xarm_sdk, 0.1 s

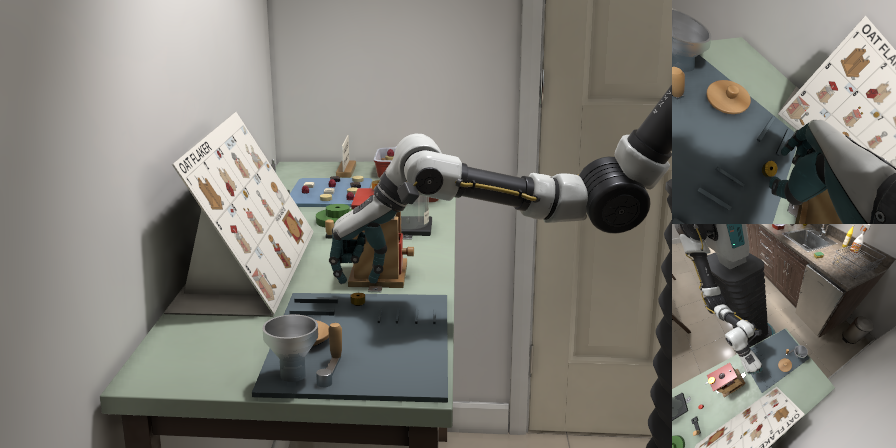R 545 -363 60, 0 0 -100, 98 -18 0, 21, tips 15 21 124, 15 72 125, 6 43 74, -10 40 66, -21 39 60. Base. Camera 728 986 609, -10 -94 -32, -99 12 -4
arm.set_servo_cartesian([544.9, -362.8, 59.7, -179.9, -0.1, 79.5])
arm.set_gripper_position(189)
arm.move_thumb(14.5, 21.2, 124.2)
arm.move_index(14.9, 71.8, 125.4)
arm.move_middle(6.2, 43.2, 74.4)
arm.move_ring(-10.0, 39.9, 66.2)
arm.move_little(-21.1, 38.9, 59.8)
base.move(0.0, 0.0, 0.0)

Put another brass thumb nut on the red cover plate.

arm.set_servo_cartesian([545.2, -363.0, 31.8, -180.3, 0.2, 79.5])
arm.set_gripper_position(191)
arm.move_thumb(14.7, 21.0, 124.2)
arm.move_index(14.6, 71.9, 125.3)
arm.move_middle(6.1, 43.2, 74.6)
arm.move_ring(-10.0, 40.0, 66.3)
arm.move_little(-20.8, 38.8, 59.7)
base.move(0.0, -0.1, 0.0)
